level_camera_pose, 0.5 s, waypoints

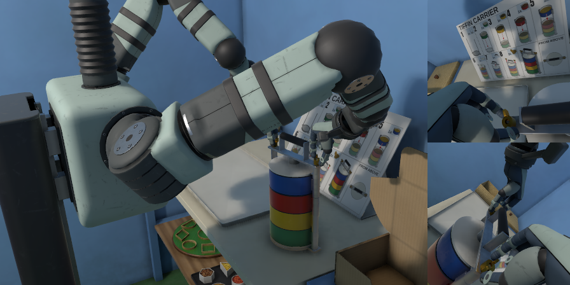R 211 402 903, -14 97 20, -28 -24 93, 10, tips 11 24 105, 13 54 106, 5 37 62, -8 34 56. L 127 402 1027, 13 97 -20, -36 -14 -92, 9, tips 14 -24 105, 13 -55 105, 6 -36 63, -8 -34 56. Base. Camera 654, -2 36 93, 100 6 0
R553601476486597520472476593010t500500500i500500500m500500500r500500500 L532601507513597480464486408009t500500500i500500500m500500500r500500500 B500500500

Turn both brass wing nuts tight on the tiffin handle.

R553601476486597521530484594008t503501499 L532600507513597480418499443008t497499499i500501500
